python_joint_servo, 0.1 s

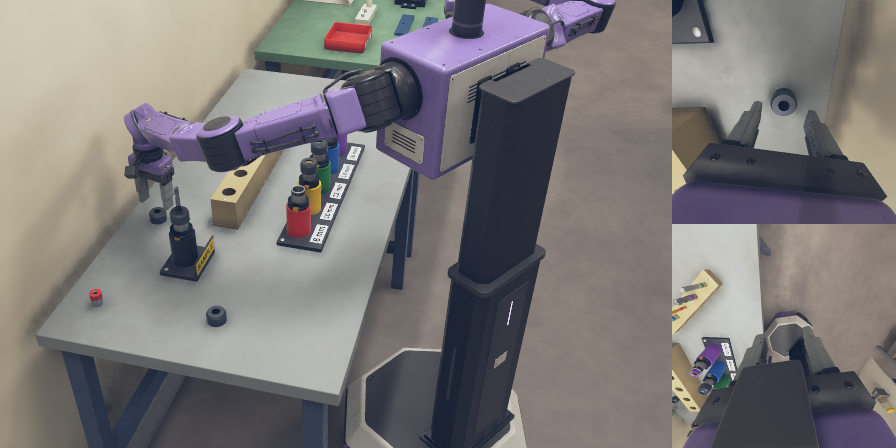R joints 145 96 44 120 -46 -125 112, 390 -420 273, 0 0 -100, -68 -73 0, 54. L joints 61 55 105 61 -74 -89 -37, 564 465 58, 0 0 -100, 93 37 0, 60. Torso joints 828. Base. Camera -848 1182 1125, 59 -55 -60, -67 -74 1
right.servo_j([2.533, 1.683, 0.768, 2.092, -0.806, -2.181, 1.961])
right.gripper.move(0.054)
left.servo_j([1.070, 0.956, 1.840, 1.067, -1.293, -1.556, -0.639])
left.gripper.move(0.060)
torso.move(0.828)
base.move(0.000, 0.000, 0.000)

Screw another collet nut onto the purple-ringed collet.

right.servo_j([2.533, 1.682, 0.768, 2.091, -0.806, -2.180, 1.961])
left.servo_j([1.035, 0.924, 1.821, 1.001, -1.316, -1.478, -0.701])
left.gripper.move(0.057)
